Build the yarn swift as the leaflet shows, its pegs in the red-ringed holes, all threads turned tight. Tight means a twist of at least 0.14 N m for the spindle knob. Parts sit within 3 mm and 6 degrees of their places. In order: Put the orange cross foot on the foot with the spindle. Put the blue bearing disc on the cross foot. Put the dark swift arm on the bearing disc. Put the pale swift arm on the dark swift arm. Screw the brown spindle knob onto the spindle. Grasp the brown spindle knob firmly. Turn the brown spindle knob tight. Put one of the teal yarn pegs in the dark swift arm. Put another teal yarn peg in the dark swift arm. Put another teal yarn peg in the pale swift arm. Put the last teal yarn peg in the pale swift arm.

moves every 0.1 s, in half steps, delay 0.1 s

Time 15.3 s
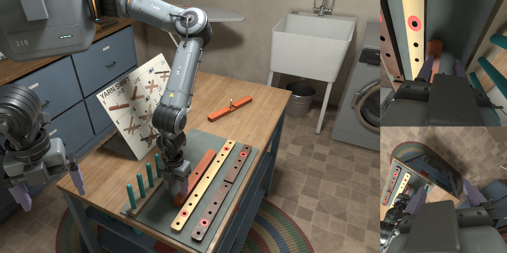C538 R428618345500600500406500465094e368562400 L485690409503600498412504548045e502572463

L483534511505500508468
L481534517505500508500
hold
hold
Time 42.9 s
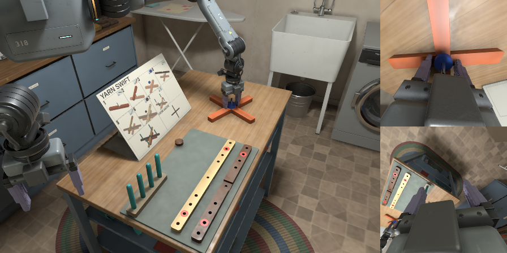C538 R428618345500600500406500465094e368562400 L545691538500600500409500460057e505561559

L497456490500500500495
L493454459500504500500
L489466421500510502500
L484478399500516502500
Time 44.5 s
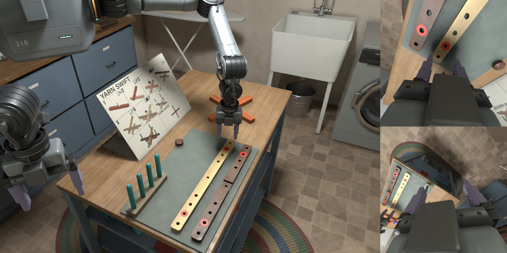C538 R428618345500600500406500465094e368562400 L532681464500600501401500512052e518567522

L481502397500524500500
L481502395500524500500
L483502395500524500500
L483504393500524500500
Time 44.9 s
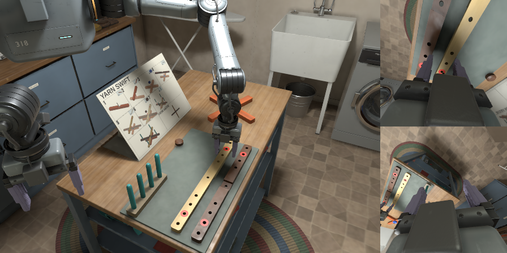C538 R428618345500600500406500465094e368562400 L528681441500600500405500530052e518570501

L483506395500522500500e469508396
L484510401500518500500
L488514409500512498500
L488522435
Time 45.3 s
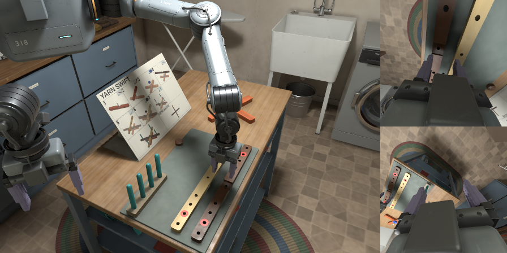C538 R428617345500600500406500465094e368562400 L524682417499600500411499546052e511573478

L492522461
L499514486
hold
hold
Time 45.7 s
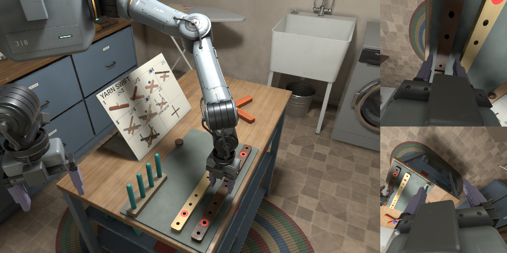C538 R428618345500600500406500465094e368562400 L522686407500600501412499547052e504577467

hold
hold
L504518500
L506536502
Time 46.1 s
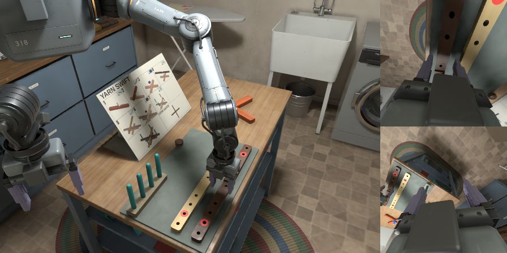C538 R428618345500600500406500465094e368562400 L522686408500600500412500547052e504577467

L502540504
L500530500
L500518498
hold
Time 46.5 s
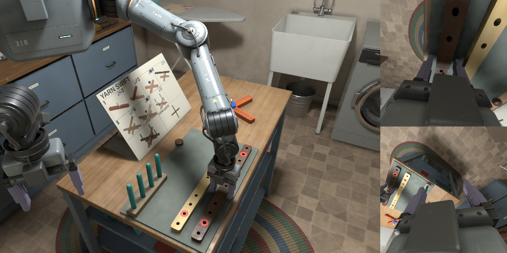C538 R428618345500600500406500465094e368562400 L523693408500600500412500547052e501582465

hold
L502498502498500500460
L500500500498500500460
L500500500500500500460
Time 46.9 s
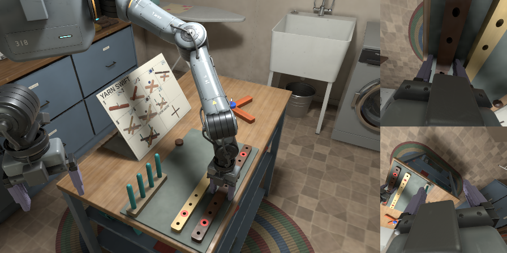C538 R428618345500600500406500465094e368562400 L523694408500600500412500547052e501582465

L498500498500502500460
L500500500500502500466
hold
hold
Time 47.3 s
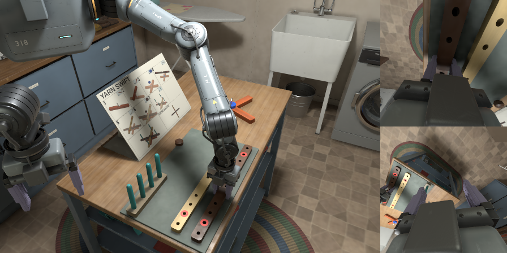C538 R428618345500600500406500465094e368562400 L523694408500600500412500548034e501583465

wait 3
L500476502
L500452506
L507432522
L507424547500504500500
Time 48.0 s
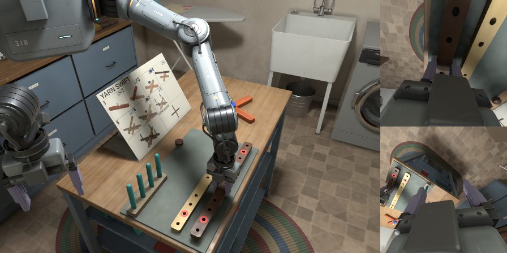C538 R428618345500600500406500465094e368562400 L523689408500600500412500548033e504579468

L509432573500508500500e551442585
L510450591502510502500
L511468603502510502500
L513480605502510500500
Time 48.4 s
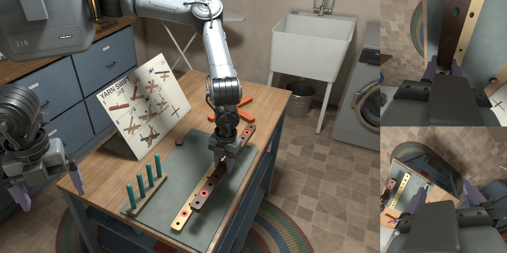C538 R428618345500600500406500465094e368562400 L525675423500600500415500553033e514568486

L511488607500510500500
L511494607500510502500
L513498607502510500500
L513498605502510500500
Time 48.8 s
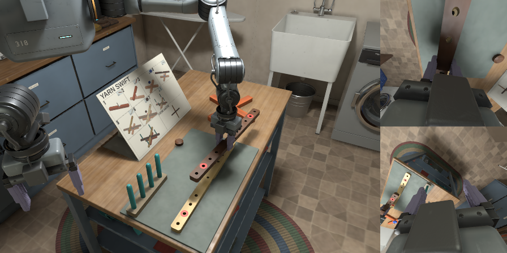C538 R428618345500600500406500465094e368562400 L528672447500600499419500559033e519565510

L513500607500510500500
L513500609500508500500
L511500607500508500500
L513500605500510500500
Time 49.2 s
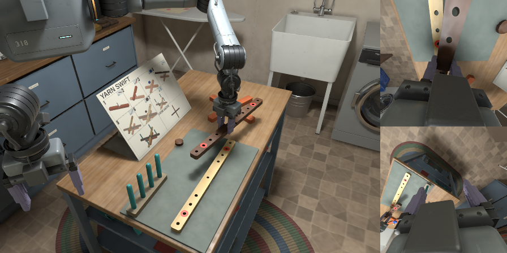C538 R428618345500600500406500465094e368562400 L531672470500600500424500565033e517564532

L513498607502510500500e464498586
L513498607502510500500e463500582
L511500607500510500500e459500578
L513502609500508500500e457494571
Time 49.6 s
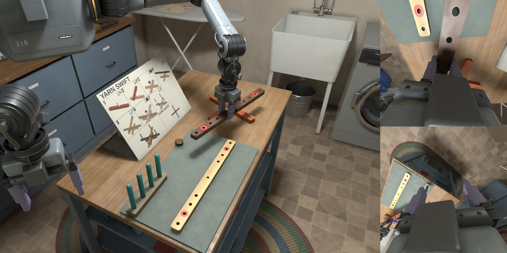C538 R428618345500600500406500465094e368562400 L534672494500600500430500571033e509563551

L513504607500508500500e460492562
L513506605502510498500e456490555
L512510601502508498500
L510514589
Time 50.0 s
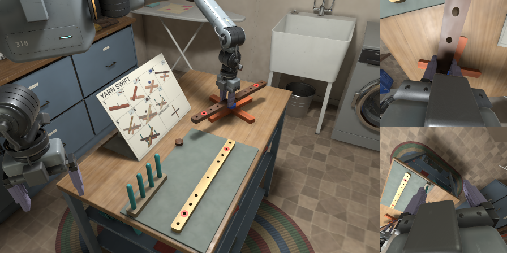C538 R428618345500600500406500465094e368562400 L537673518500600500435500576033e500562566

L508518567
L506520538
L503514516
hold
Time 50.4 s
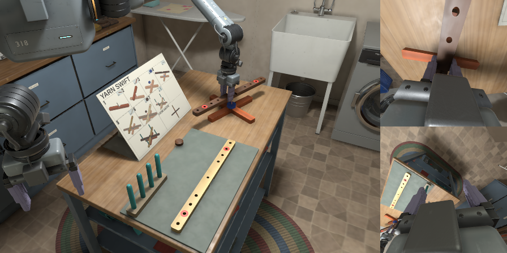C538 R428618345500600500406500465094e368562400 L539677533500600500436500577033e496560571

L500498500500502500500
hold
hold
hold
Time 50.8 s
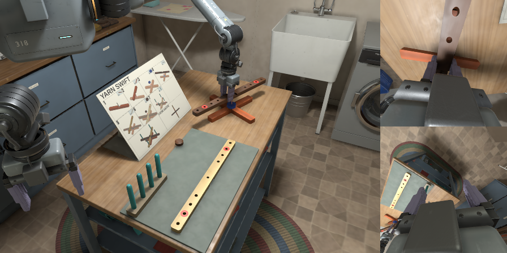C538 R428618345500600500406500465094e368562400 L539678533500600500437500578033e496560570

hold
L502502500
L502504500
L500508500
L500510500
L500508500
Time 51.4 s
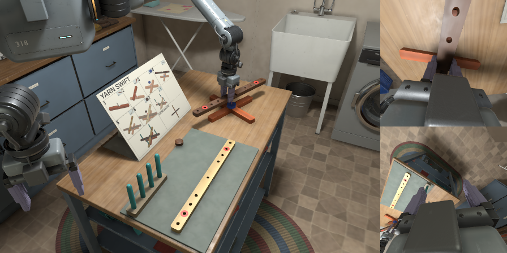C538 R428618345500600500406500465094e368562400 L539679533500600500437500578033e497561570

L500508500e498508500
L500510500
L502510500
L502508500
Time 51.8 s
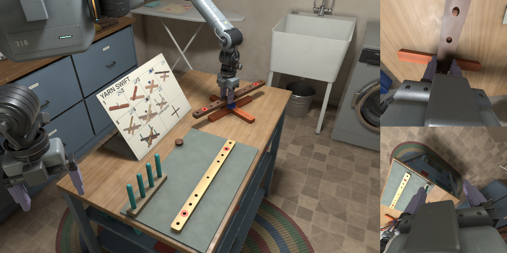C538 R428618345500600500406500465094e368562400 L539681533500600500437500578033e497562569

L500508500
L500510500
L500510500
L500508500
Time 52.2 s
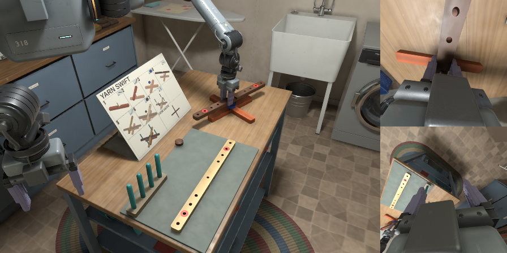C538 R428618345500600500406500465094e368562400 L539683533500600500437500578033e498562568

L500508500
L500510500
L502510500
L502508500
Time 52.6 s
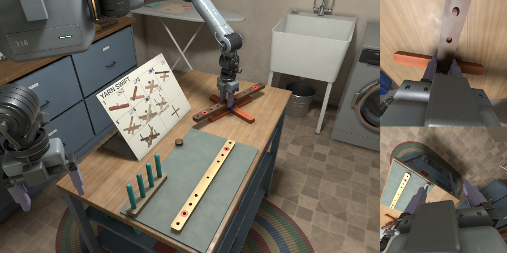C538 R428618345500600500406500465094e368562400 L539686533500600500437500578033e499563567

L500508500
L500506500
L500502500
hold
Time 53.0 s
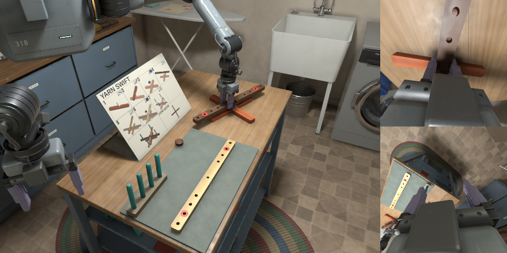C538 R428618345500600500406500465094e368562400 L539688533500600500437500578033e500564566

hold
hold
L500502500500500500514
hold
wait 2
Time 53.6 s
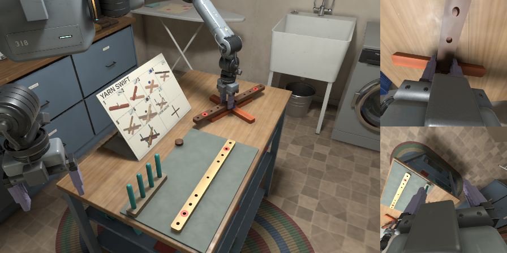C538 R428618345500600500406500465094e368562400 L539688533500600500437500578044e500564566

hold
hold
L500476500
L499456492500500500505
L491456459500498500500e489496511
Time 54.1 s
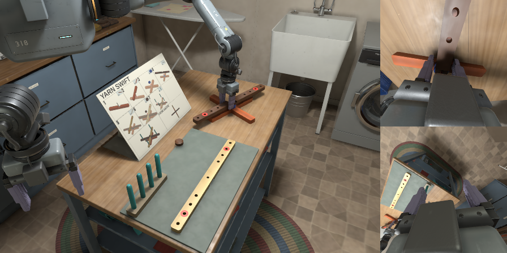C538 R428618345500600500406500465094e368562400 L539686533500600500437500578047e499563567

L479468421500496500500
L474480400500492500500
L475490396500490500500
L473496394500488502500
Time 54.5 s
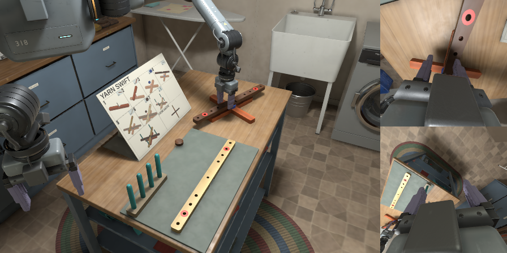C538 R428618345500600500406500465094e368562400 L535678518500600500434500575052e500563565

L473498394500488502500e540512438
L473498394500488500500
L473498394500488500500
L475500394500490500500
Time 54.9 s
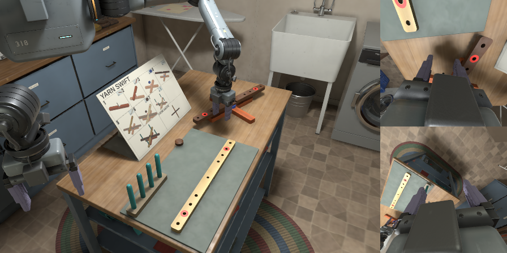C538 R428618345500600500406500465094e368562400 L529678495500600500428500569052e509565552

L475500394500490500500
L473500394500488500500
L473500394500488500500
L473500394500488500500
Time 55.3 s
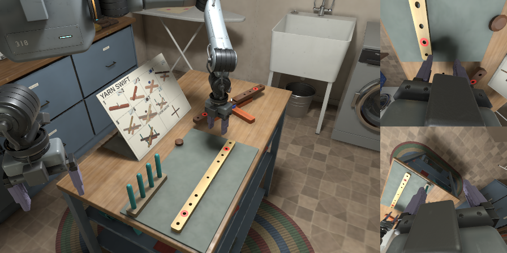C538 R428618345500600500406500465094e368562400 L523677471500600500422500563052e517565531

L473500394500488500500
L473502394500490500500
L473504394498490500500
L475506396498488500500
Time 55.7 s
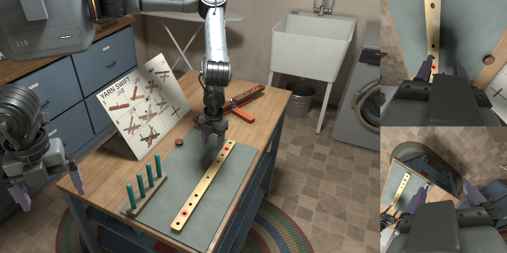C538 R428618345500600500406500465094e368562400 L517678448500600501417500556052e519566508

L475510396500488500500
L474518400500492500500
L478524412500496500500
L486530443500496500500
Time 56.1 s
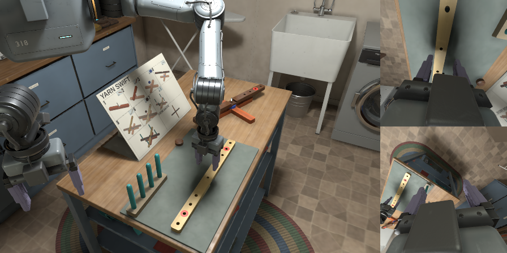C538 R428618345500600500406500465094e368562400 L510680425500600500413500549052e514570486

L492528469e482512461
L499518490e491502481
Le498502496
hold
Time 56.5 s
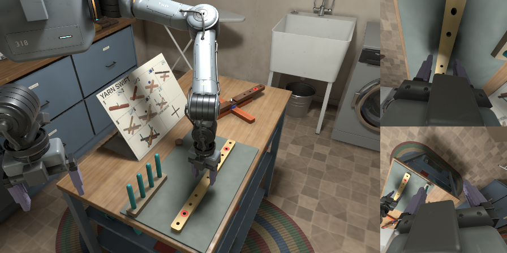C538 R428618345500600500406500465094e368562400 L508686417500600500412500547052e510573476

hold
L500500500
hold
hold
L498510498
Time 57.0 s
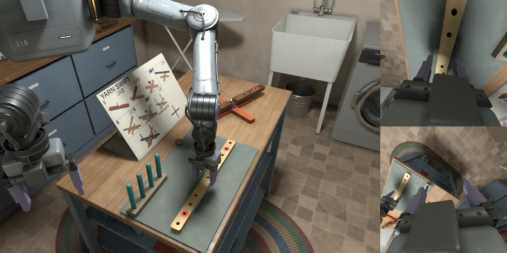C538 R428618345500600500406500465094e368562400 L508686417500600500412500547052e510573477

L496522496500502500500
L496530496
L498532500
L498526500
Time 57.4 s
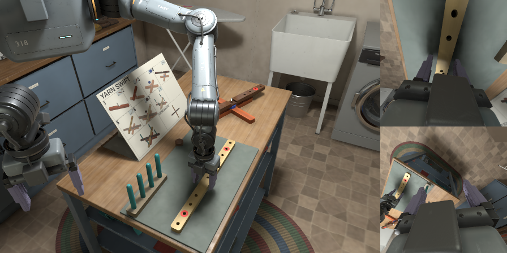C538 R428618345500600500406500465094e368562400 L508691416500600500412500548052e508575475

L500518500
hold
L500502500
L500500498500500500460
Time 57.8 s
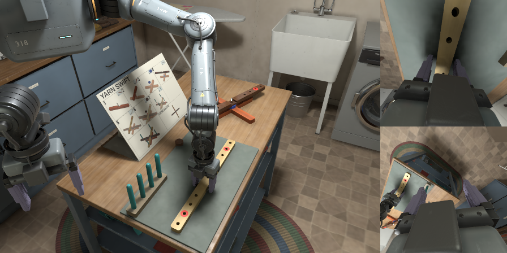C538 R428618345500600500406500465094e368562400 L508694416500600500412500548052e507578474

L500500500500500500460
L500500500500500500460
hold
hold
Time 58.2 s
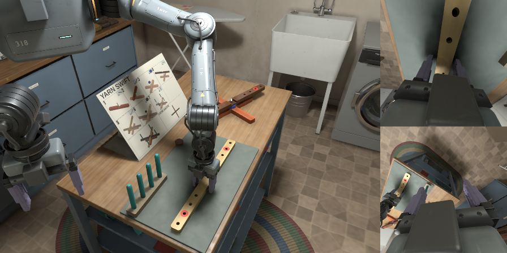C538 R428618345500600500406500465094e368562400 L508694416500600500412500548046e507578474

L498500500500500500461
hold
L500500500
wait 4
L500478500
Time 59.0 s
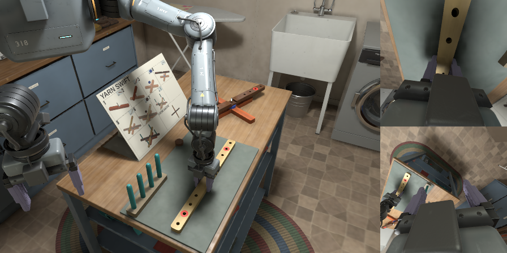C538 R428618345500600500406500465094e368562400 L507694416500600500412500548033e507578474

L502454504500498500500
L511432521500492500500
L517424543500486500500
L524432568500480500500e535460582
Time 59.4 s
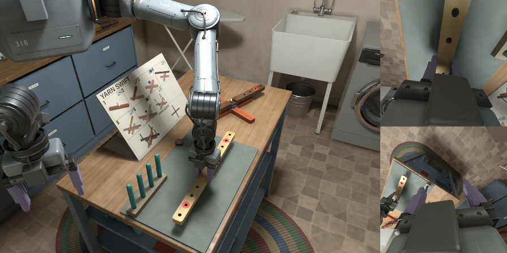C538 R428618345500600500406500465094e368562400 L509683419500600500410500544033e511573479

L531450584500474500500e530466590
L534468594502470500500
L534478596502468500500
L536488598500470500500
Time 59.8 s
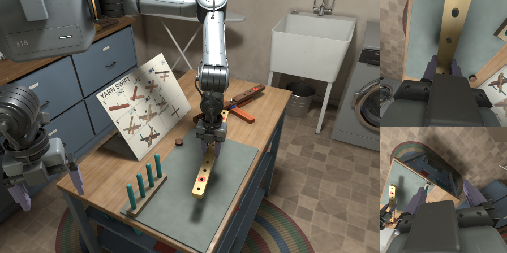C538 R428618345500600500406500465094e368562400 L516673438500600500403500525033e517566498

L536494600500470500500
L536498600500470500500
L536498598500470500500
L538500599502468502500
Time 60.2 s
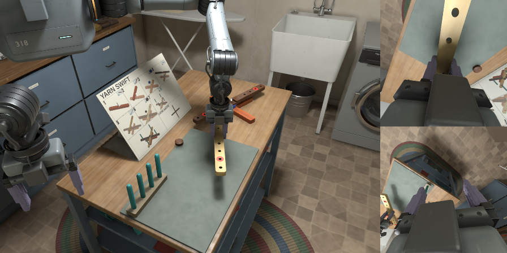C538 R428618345500600500406500465094e368562400 L524672460500600499400500501033e518565521

L538500599502470500500
L536498600502470500500
L536498600500470500500
L538500599500470500500
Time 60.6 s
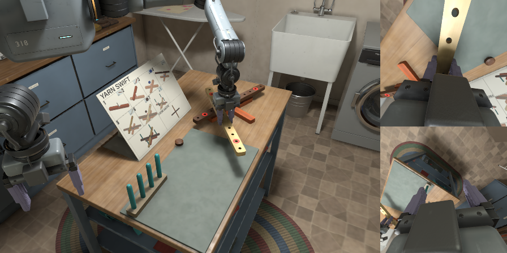C538 R428618345500600500406500465094e368562400 L532672482500600500403500478033e514564540

L536500600502470500500e466500566
L536500598502468500500
L536502598500468500500
L538504601500470500500
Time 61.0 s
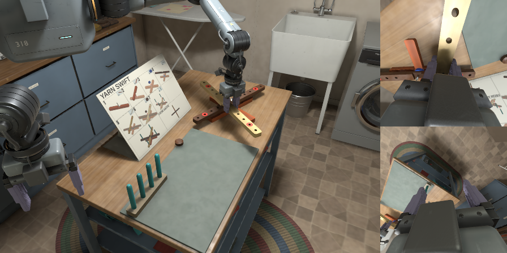C538 R428618345500600500406500465094e368562400 L541672504500600500411500455033e508563555

L536506598500472500500
L534510594502478498500
L531514584502486498500e483502519
L522518560500494500500
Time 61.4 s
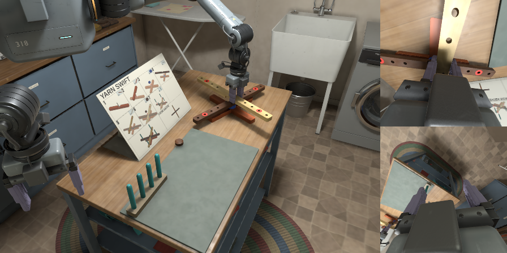C538 R428618345500600500406500465094e368562400 L549674525500600500421500439033e502561563

L514518535
L505512514
L502504504
hold
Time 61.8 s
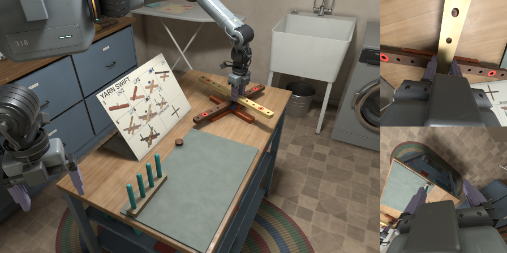C538 R428618345500600500406500465094e368562400 L551677532500600500422500438033e502562564

hold
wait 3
L498500500
L498504500
L498508500
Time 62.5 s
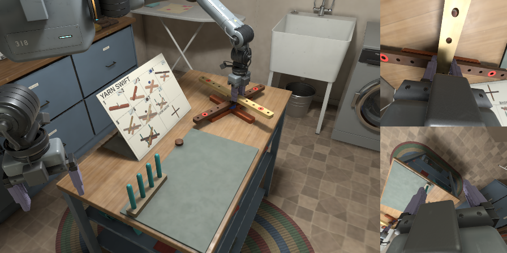C538 R428618345500600500406500465094e368562400 L551678532500600500422500438033e502562564

L500510498
L500510500
L500508500
L500508500
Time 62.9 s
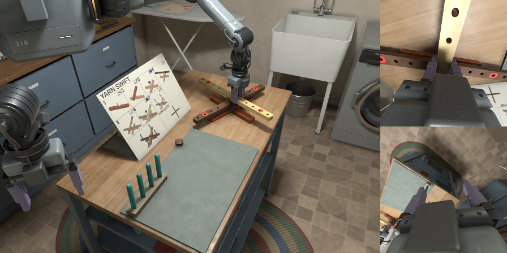C538 R428618345500600500406500465094e368562400 L551680532500600500422500438033e502563563

L500510500
L500510500
L500508500
L500510500
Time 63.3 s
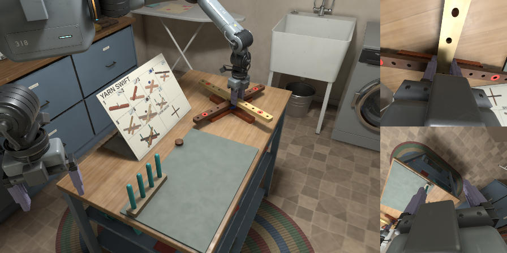C538 R428618345500600500406500465094e368562400 L551682532500600500422500438033e503563562

L500510500
L500508500
L500508500
L500510500
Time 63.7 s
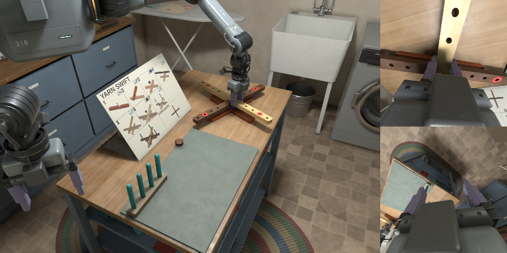C538 R428618345500600500406500465094e368562400 L551685532500600500422500438033e504563560

L502510500
L502510500
L500508500e507496490
L500506500e507494490
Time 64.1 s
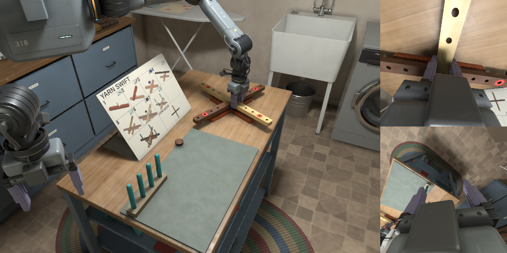C538 R428618345500600500406500465094e368562400 L551687532500600500422500438033e505564559

hold
hold
hold
L500502500500500500514
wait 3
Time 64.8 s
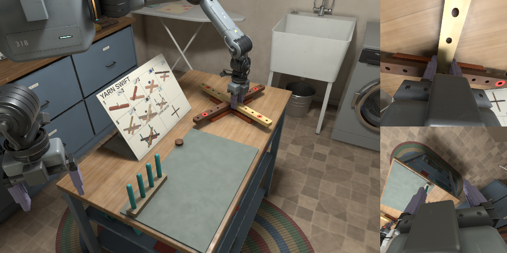C538 R428618345500600500406500465094e368562400 L551688532500600500422500438033e506563557

hold
hold
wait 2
L500480500
L496460496500500500506
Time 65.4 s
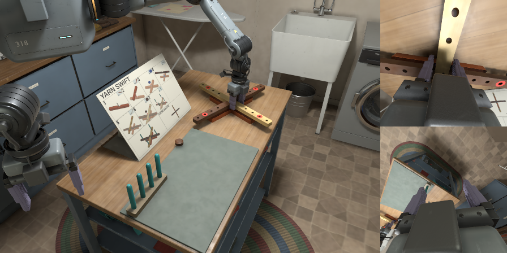C538 R428618345500600500406500465094e368562400 L551688532500600500422500438047e506563557

L473458478
L447466455
L430478441500502500500
L426488435500504500500e491502509
